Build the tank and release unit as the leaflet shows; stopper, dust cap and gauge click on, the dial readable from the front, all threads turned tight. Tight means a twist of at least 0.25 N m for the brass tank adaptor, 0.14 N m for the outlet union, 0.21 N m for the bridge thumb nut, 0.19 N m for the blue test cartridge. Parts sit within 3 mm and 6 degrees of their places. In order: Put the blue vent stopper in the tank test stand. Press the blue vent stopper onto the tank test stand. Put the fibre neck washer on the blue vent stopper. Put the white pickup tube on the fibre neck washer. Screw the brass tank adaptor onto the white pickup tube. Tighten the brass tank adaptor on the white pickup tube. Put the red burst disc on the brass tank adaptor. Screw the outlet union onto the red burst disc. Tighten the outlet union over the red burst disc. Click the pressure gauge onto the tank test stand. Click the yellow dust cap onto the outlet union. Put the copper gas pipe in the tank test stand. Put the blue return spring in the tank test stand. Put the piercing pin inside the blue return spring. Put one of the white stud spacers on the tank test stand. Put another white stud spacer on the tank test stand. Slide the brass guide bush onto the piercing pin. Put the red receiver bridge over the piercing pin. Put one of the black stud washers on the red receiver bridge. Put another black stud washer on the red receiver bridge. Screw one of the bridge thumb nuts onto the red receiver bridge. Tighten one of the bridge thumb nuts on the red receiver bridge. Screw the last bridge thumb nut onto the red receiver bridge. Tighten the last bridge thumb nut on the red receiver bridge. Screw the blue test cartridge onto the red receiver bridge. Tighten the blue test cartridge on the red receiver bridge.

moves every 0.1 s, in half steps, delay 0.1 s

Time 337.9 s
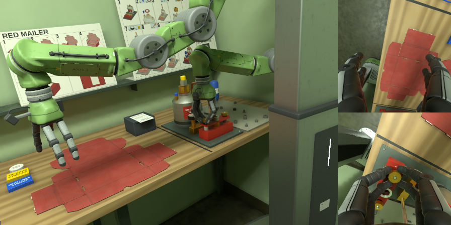C518 R531591496499600500405499531016t518484647i518516647m482516647r482484647e607541504 L417569407500600500426500568126t518574647i518426647m482426647r482574647e487512439

R502500501500378500500m500499500
R502500501500378500500m500499500
R502498501500378500500i500499500m500499500
R502498501500378500500
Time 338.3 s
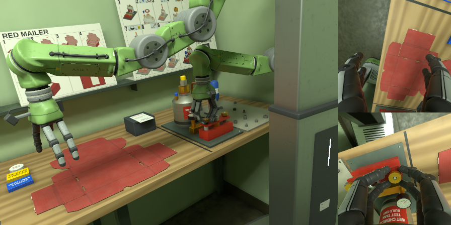C518 R531591496500600500415499448017t518484647i518517646m482516646r482483647e607540504 L417569407500600500426500568126t518574647i518426647m482426647r482574647e487512439

R504500499502378501500
R502500499502378501500
R502498501500378500500
R502500501500378500500
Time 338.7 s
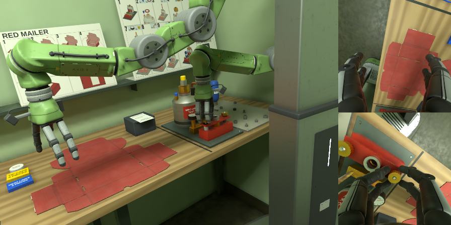C518 R531591496500600500484500401017t518484647i518516646m482516646r482483647e607539504 L417569407500600500426500568126t518574647i518426647m482426647r482574647e487512439

R502498501500378500500
R502498501500378500500
R502500501500378500500
R502500499500380500500
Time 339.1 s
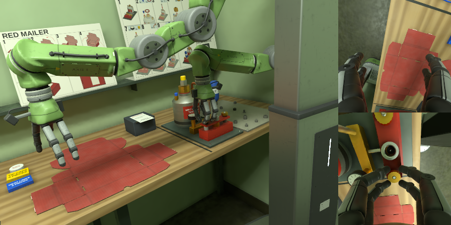C518 R531591497500600500565500424017t518484647i518516646m482516646r482483647e607538504 L417569407500600500426500568126t518574647i518426647m482426647r482574647e487512439

R502498499499380502500
R502498501499378502500
R502500501501378502500
R502498501502378501500
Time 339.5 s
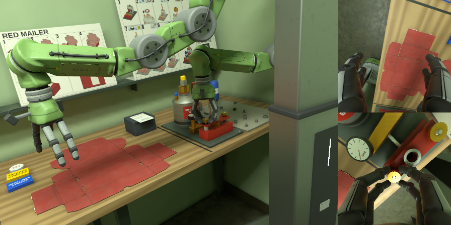C518 R530591496500600499600500500017t518484647i518516646m482516646r482483647e608536504 L417569407500600500426500568126t518574647i518426647m482426647r482574647e487512439

R504500501500378500500
R502498501500378500500
R502500499500378500500
R502498499500378500500
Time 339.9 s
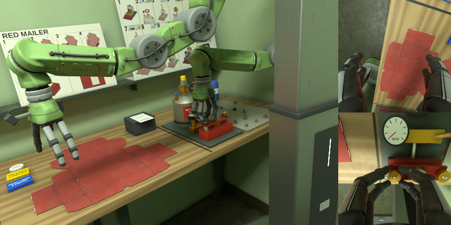C518 R531591497500600500565500576017t518484647i518516646m482516646r482483647e608534504 L417569407500600500426500568126t518574647i518426647m482426647r482574647e487512439

R502498501499380502500
R502498501499380502500
R504500501500378500500
R502500501500378500500
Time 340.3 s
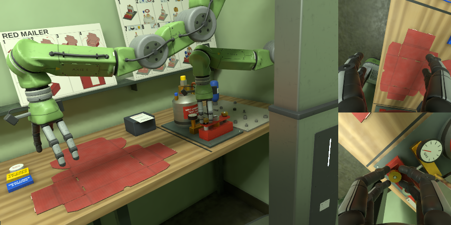C518 R531591497500600500485500599017t518484647i518516646m482516646r482483647e608532504 L417569407500600500426500568126t518574647i518426647m482426647r482574647e487512439

R502500501500386500500
R502498501500426500500
R502498499500470500500
hold
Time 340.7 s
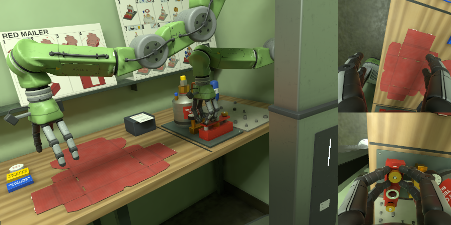C518 R531591497500600500428500569017t518484647i518516646m482516646r482483647e608531504 L417569407500600500426500568126t518574647i518426647m482426647r482574647e487512439

hold
Rt500503500i500498500m500497500r500503500
R502500501500504500500t500505500i500495500m500495500r500505500
Rt500505500r500505500
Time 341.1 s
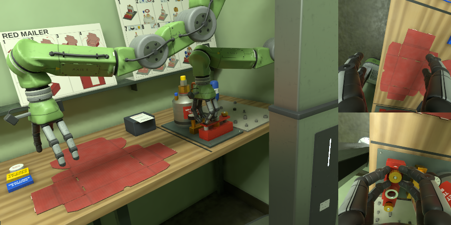C518 R531591496500600500428500570012t518487647i518515647m482514647r482486647e608531504 L417569407500600500426500568126t518574647i518426647m482426647r482574647e487512439

R502498501500504500500t500505500i500495500m500495500r500505500
R502498501499504502500t500505500i500495500m500495500r500505500
R502498501499504502500t500506500i500495500m500495500r500505500
R504500501500504500500i500501500m500494500r500505500
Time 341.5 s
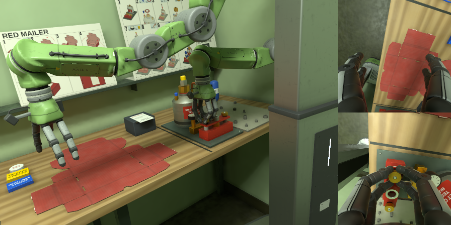C518 R531591497499600500430500572002t518492647i518510647m482510647r482491647e608531504 L417569407500600500426500568126t518574647i518426647m482426647r482574647e487512439

R502500501500512500500t500502499i500497499m500497499r500503499
R502500501500550500500t500506497i500491496m500491496r500508496
R502500501500592500500t500509495i500485494m500486493r500513494
R502498501500616500500t500509495i500486494m500486493r500512494
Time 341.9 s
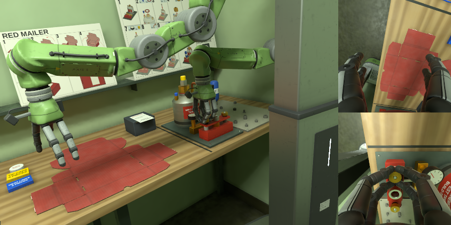C518 R531591496500600500458500591000t519494647i518508646m482507647r482494646e608532504 L417569407500600500426500568126t518574647i518426647m482426647r482574647e487512439

R502498501500622500500t500510495i500486494m500486493r500512494
R504498499500622500500i500487494
R504498499500622500500i500487494m500486493r500513494
R502498499500622500500
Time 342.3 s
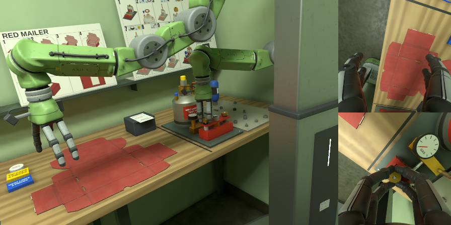C518 R530592497500600500541500591000t519495646i518506646m482507646r482495646e608534504 L417569407500600500426500568126t518574647i518426647m482426647r482574647e487512439

R502498499500622500500
R502498499500620500500
R502498499500622500500
R504498499500622500500
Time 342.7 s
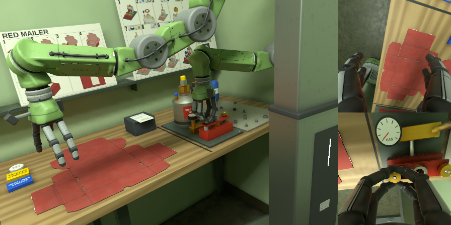C518 R530592497500600500596500529000t519495646i518506646m482507646r482495646e608536504 L417569407500600500426500568126t518574647i518426647m482426647r482574647e487512439

R504498499500622500500
R502498499500620500500
R502498499500622500500
R502498499500622500500
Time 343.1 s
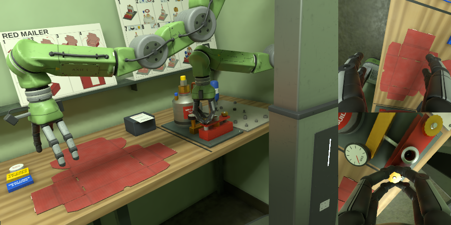C518 R530592497500600500584500446000t519495646i518506646m482507646r482495646e608538504 L417569407500600500426500568126t518574647i518426647m482426647r482574647e487512439

R504498499500622500500
R504498499498622499500
R502498499498622499500
R504498499500622500500
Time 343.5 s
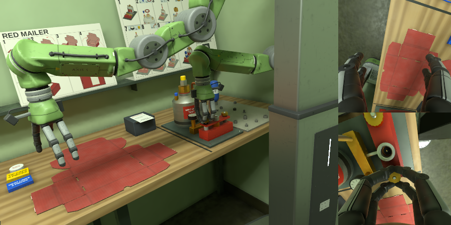C518 R530592497500600500514500401000t519495646i518506646m482507646r482495646e607539504 L417569407500600500426500568126t518574647i518426647m482426647r482574647e487512439

R504498499500622500500
R504498499500622500500
R504498499500622500500
R504498499500622500500m500486493
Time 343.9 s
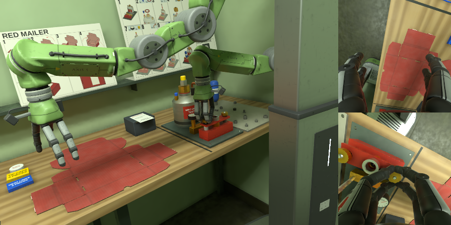C518 R530592497500600500434500425000t519495646i518506646m482507646r482495646e607540504 L417569407500600500426500568126t518574647i518426647m482426647r482574647e487512439

R504498499500622500500
R504498499498620499500
R502498499500620500500
R502498499500622500500
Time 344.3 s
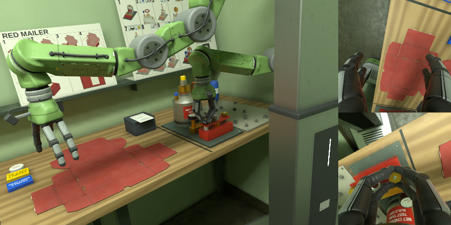C518 R530592497500600500400500501000t519495646i518506646m482507646r482495646e607541504 L417569407500600500426500568126t518574647i518426647m482426647r482574647e487512439

R502498499500614500500
R502498499499574502500
R502498499499530502500
R502498499500506500500t499508496i500489495m500488494r500510495
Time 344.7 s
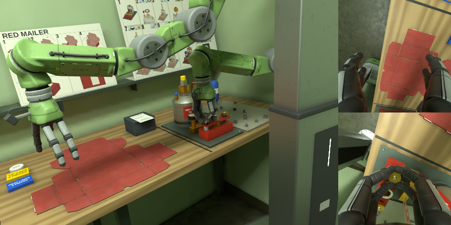C518 R531592497500600500415500553000t519495646i518506646m482507646r482495646e607542504 L417569407500600500426500568126t518574647i518426647m482426647r482574647e487512439

Rt499507497i500491496m500489495r500509496
Rm500490496r500508496
hold
Rm500489495r500509496
Rt499506497i500492496m500491495r500507496
R502498499500496500500t499499499i500499499m500498498r500500499
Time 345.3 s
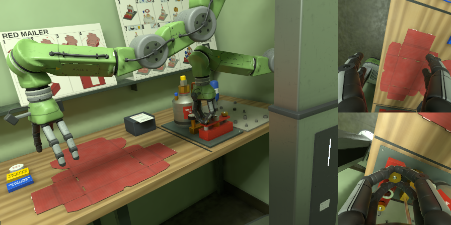C518 R530592497500600500415500553000t519494646i518506646m482507646r482495646e607542504 L417569407500600500426500568126t518574647i518426647m482426647r482574647e487512439

Rt500492500i500507500m500506500r500492500
R502498499500496500500t500490501i500510501m500508501r500490501
R502498499499470502500t500491501i500510501m500509501r500489501
R504498499500426500500t500496500r500492501
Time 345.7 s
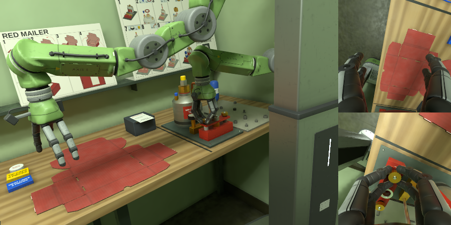C518 R530592496500600500411500545014t519485647i518515646m482515647r482486646e607541504 L417569407500600500426500568126t518574647i518426647m482426647r482574647e487512439

R504498501500392500500i500502500m500502500r500497500
R502498501500380500500r500501500
R502500501500378500500i500499500m500499500
R502500501500378500500
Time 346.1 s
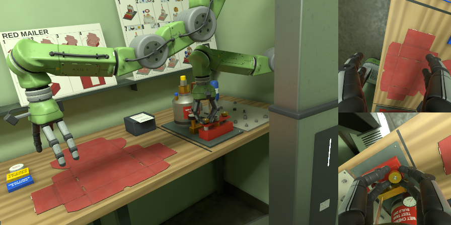C518 R531592496500600500405500467017t519484646i518517647m482517647r482484646e607541504 L417569407500600500426500568126t518574647i518426647m482426647r482574647e487512439

R502500501499378502500
R502500501499378502500
R502498501502378501500
R502498501502378501500
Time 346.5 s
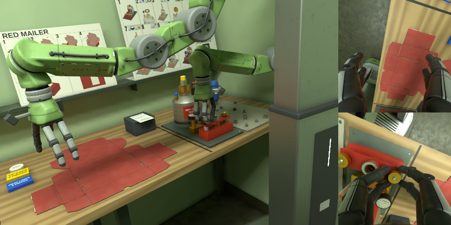C518 R531592497500600500463500407017t519484646i518516647m482516647r482484646e607540504 L417569407500600500426500568126t518574647i518426647m482426647r482574647e487512439

R502500499500378500500
R502500499500378500500
R502498501500378500500
R502498501500378500500
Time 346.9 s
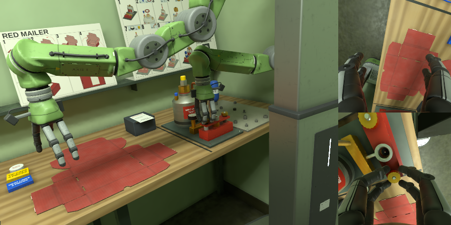C518 R531592496500600500547500412017t519484646i518516647m482516647r482484646e607539504 L417569407500600500426500568126t518574647i518426647m482426647r482574647e487512439

R502500501500378500500
R502498501499378502500
R502498501499380502500
R504500499500378500500
